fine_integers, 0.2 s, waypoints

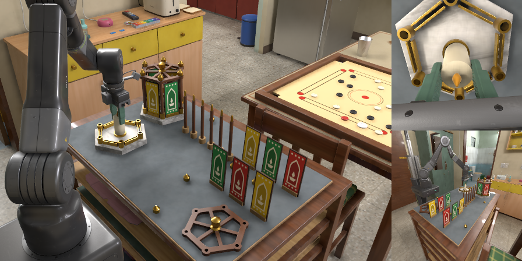R 461 338 99, 0 0 -100, 0 -100 0, 36. Base. Camera -136 -717 830, 57 61 -55, 74 -68 0
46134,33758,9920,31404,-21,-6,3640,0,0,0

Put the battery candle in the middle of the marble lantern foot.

46161,33738,9391,31408,-19,97,2663,-5,19,0
